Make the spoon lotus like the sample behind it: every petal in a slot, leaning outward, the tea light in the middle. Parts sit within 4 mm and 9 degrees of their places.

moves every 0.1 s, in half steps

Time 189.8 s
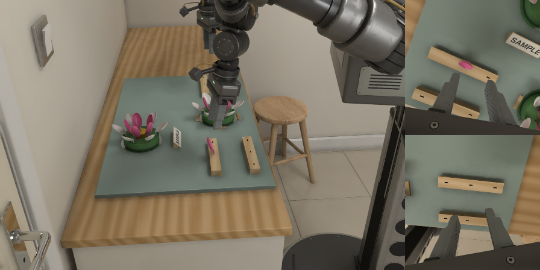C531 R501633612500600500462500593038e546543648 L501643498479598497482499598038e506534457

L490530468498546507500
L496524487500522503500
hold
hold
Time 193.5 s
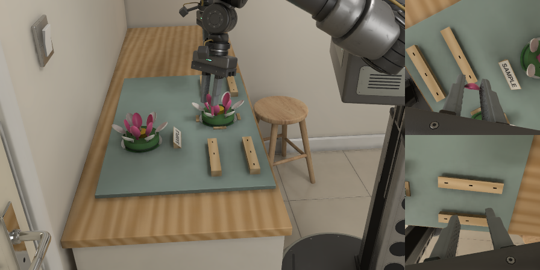C531 R501633612500600500462500593038e546543648 L499631507487597479415500552022e508530470

L512500546500388500500e505508560
L510500550499388501500e502516550
L510502550499388501500e495526534
L510502553500388500500e496520525
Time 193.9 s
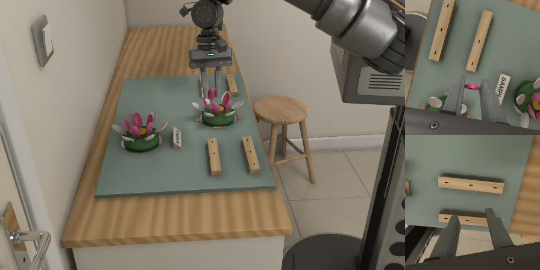C531 R501633612500600500462500593038e546543648 L501631517505597475402500478022e508534480

L508500551500388500500e491524514
L510498553500388500500e484532501
L508500554500386500500e485530492
L507500556500386500500e484528485
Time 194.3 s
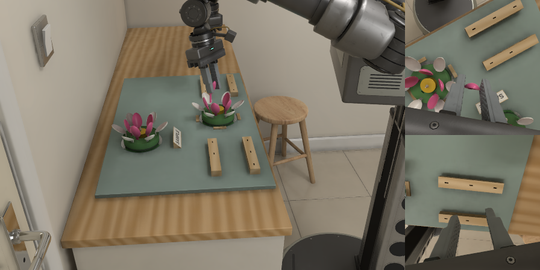C531 R501633612500600500462500593038e546543648 L503631527522597486446500416022e506539481

L505500557500388500500e480536478
L504500558500388500500e476546470
L503500557501388499500e478548469
L503500557501388499500e480546472
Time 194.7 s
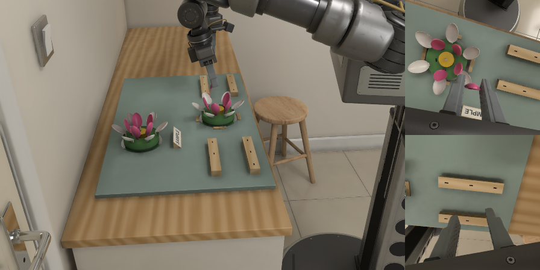C531 R501633612500600500462500593038e546543648 L504631539526597505519500402022e502547477

L501500558501386499500e483546478
L500500557501386499500e488540489
L498500555501386499500
L498500555501386499500
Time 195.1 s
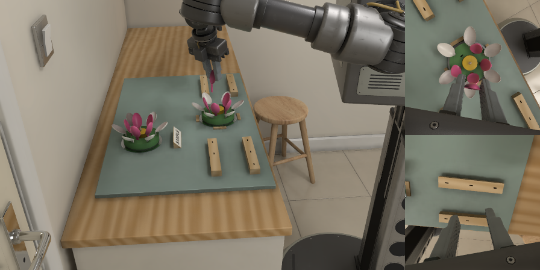C531 R501633612500600500462500593038e546543648 L504631550515596522583500444022e499555474

L497500554500388500500e501514528
L496504549500392500500e510492544
L496524544501404501500e511496549
L498546534503422500500
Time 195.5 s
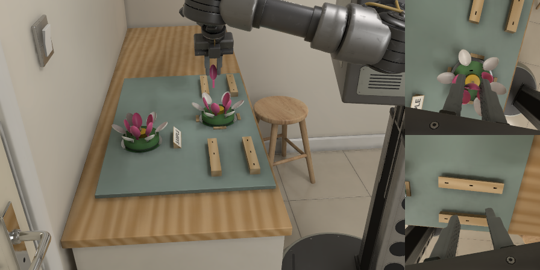C531 R501633612500600500462500593038e546543648 L503632560496596527599500513022e501556482

L499562520501450499500
L497566508500474500500
L497562500
L501552499
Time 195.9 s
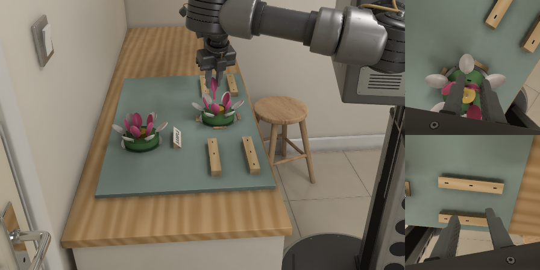C531 R501633612500600500462500593038e546543648 L502645563490596525593500536022e500565487

L503530500
L500512500
hold
hold
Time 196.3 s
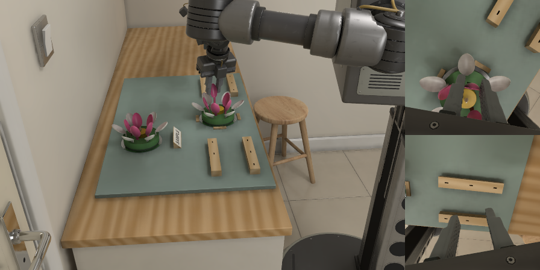C531 R501633612500600500462500593038e546543648 L503649563490596526593500536022e500568487

hold
L501502499
L500506500501502499500
L500510500
L500510500
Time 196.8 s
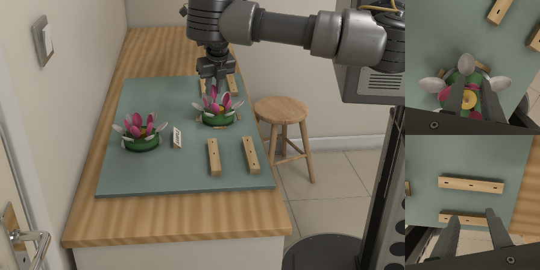C531 R501633612500600500462500593038e546543648 L503650563491596526594500535022e500569487

L500510500
L500508500
L501508501
L501510501
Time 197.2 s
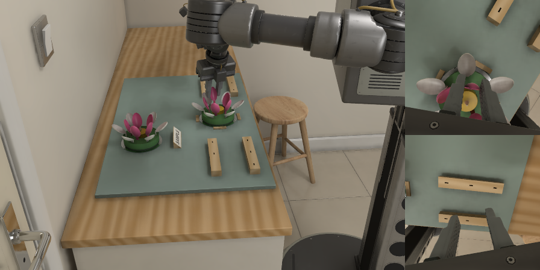C531 R501633612500600500462500593038e546543648 L503652563491596526594500535022e500570487

L501512499
L500512497
L500512500
L500512500
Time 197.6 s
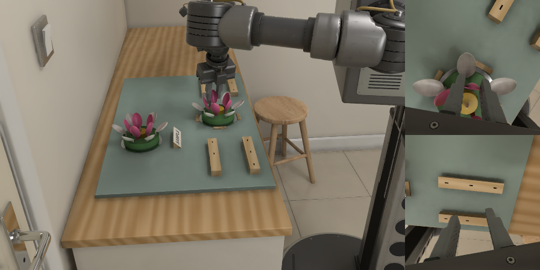C531 R501633612500600500462500593038e546543648 L503654563491596526594499535022e500572487

L500510500
hold
hold
hold
L501500499500500500510
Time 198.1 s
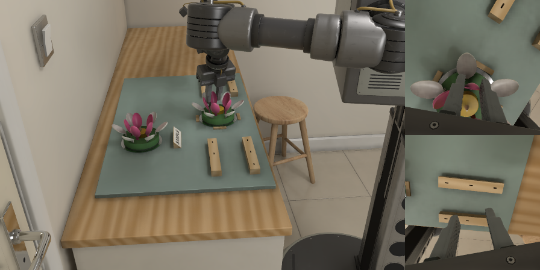C531 R501633612500600500462500593038e546543648 L503656563491596526594500535022e500573487

hold
L500500500
hold
L500494500
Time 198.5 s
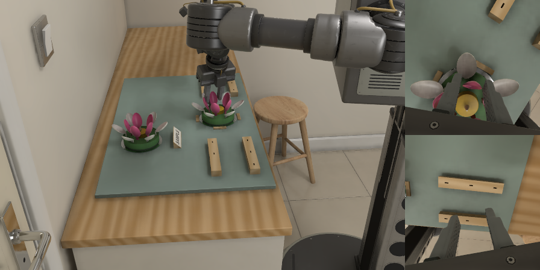C531 R501633612500600500462500593038e546543648 L503656563491596526594500535032e500573487

L500476500
L502456496497500500500
L505438490496500498500e504444499
L511424477492500497523e506432495
